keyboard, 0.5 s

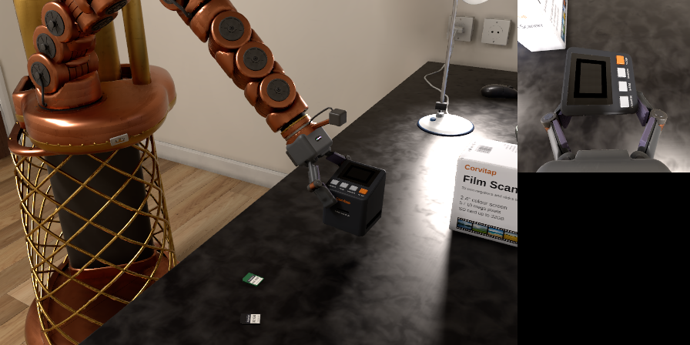R 140 513 895, 56 73 -40, -58 0 -81, 88. Camera 601, -2 46 89, 100 4 0

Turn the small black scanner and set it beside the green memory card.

> a16 f5 k1 q5 l2 x10
